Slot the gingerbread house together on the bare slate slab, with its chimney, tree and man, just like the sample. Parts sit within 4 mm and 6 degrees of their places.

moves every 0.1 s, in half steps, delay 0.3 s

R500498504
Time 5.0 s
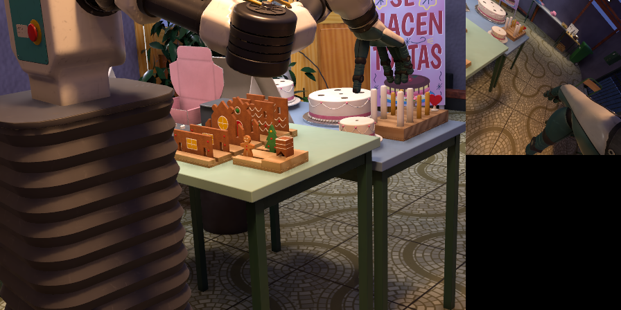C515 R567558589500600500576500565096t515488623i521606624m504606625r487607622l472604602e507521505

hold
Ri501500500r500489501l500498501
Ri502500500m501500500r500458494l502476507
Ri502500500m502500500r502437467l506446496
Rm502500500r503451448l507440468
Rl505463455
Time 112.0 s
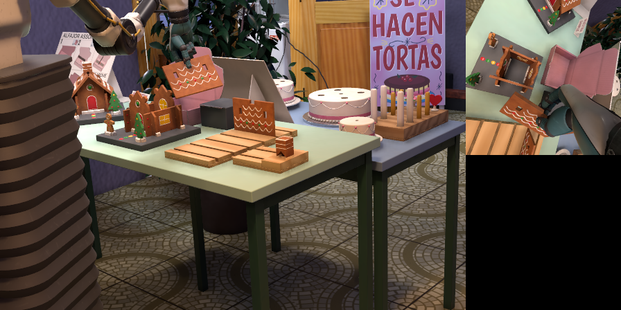C515 R458572766536582455466556575002t515537624i524553626m507554625r491540559l479538554e415539705

R432538499486480500500
R456526501492488500500
hold
R496498498500498500500
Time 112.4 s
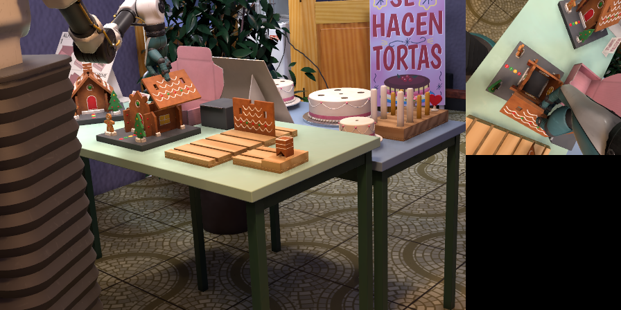C515 R440581764546576454452565559002t515537624i524553626m507554625r491540559l479538554e402543705

hold
hold
hold
hold
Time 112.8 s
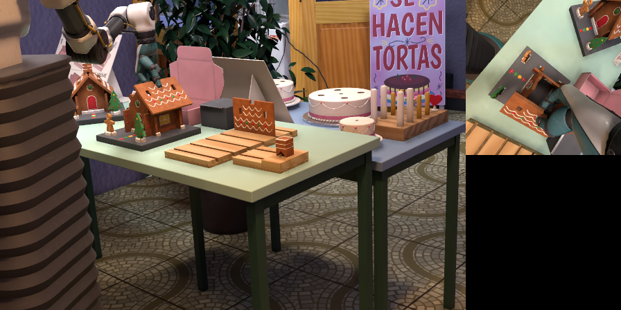C515 R435585765548574454448567553002t515537624i524553626m507554625r491540559l479538554e399543705

hold
R496498500
R494502502
R492504504
R492504506500500498500
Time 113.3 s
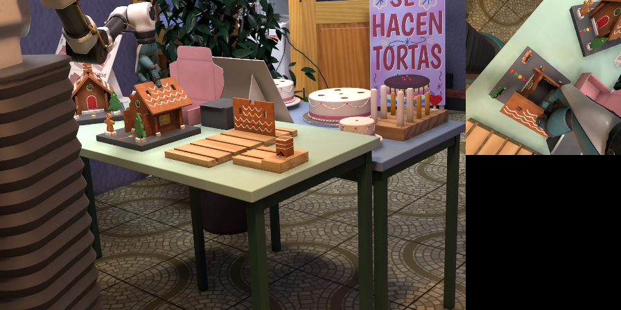C515 R435585765548574454448567553002t515537624i524553626m507554625r491540559l479538554e398543705

R492504506
R490506504
R490504504
R490504504
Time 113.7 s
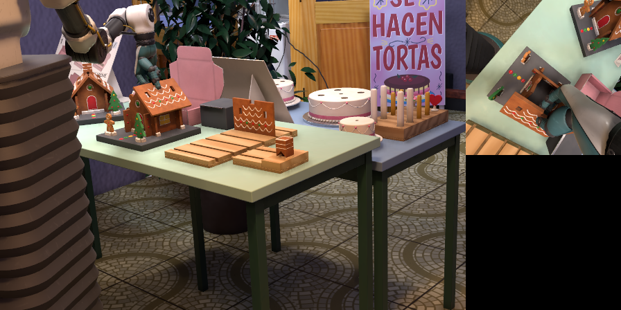C515 R434586766549574454449567553002t515537624i524553626m507554625r491540559l479538554e398542705

R492504504
R492506504
R492504506
R490504506
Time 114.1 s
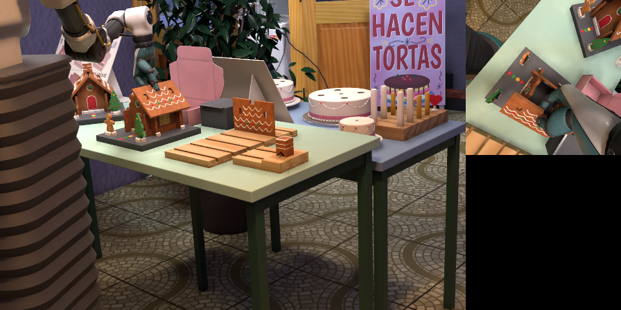C515 R433588767549574454449567553002t515537624i524553626m507554625r491540559l479538554e397542706

R492504506500502498500
R494502502
R498496498500500500500
hold
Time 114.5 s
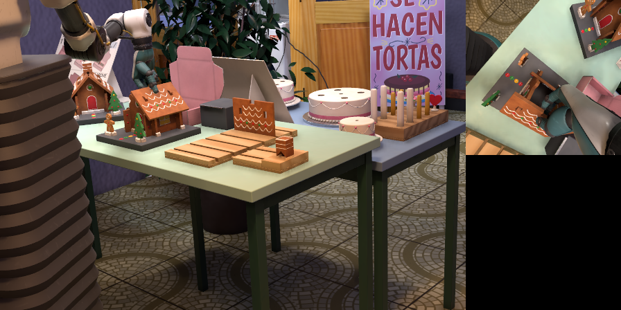C515 R432590768549574453449567553002t515537624i524553625m507554625r491540559l479538554e397541707

R498496498
hold
hold
hold
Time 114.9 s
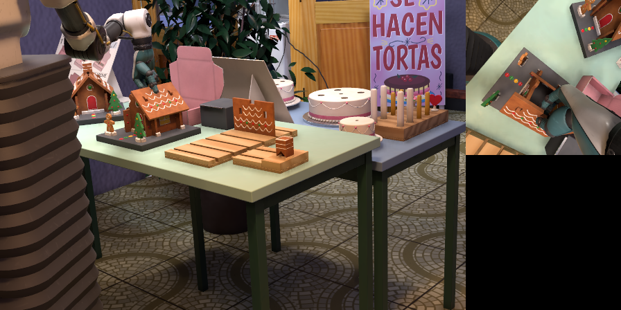C515 R432590768549574453449568553002t515537624i524553625m507554625r491540559l479538554e397540707

Rt504529487i496485493m498486493l500499500
Rt501514495i498493497m499494497
Rt500499500i501500500m501500500l500501500
Rt501497500i501503500m503502500l500501500
Rt501496500i500504500m501504500
Rt501489500i500514500m501513499r500500502l500500502
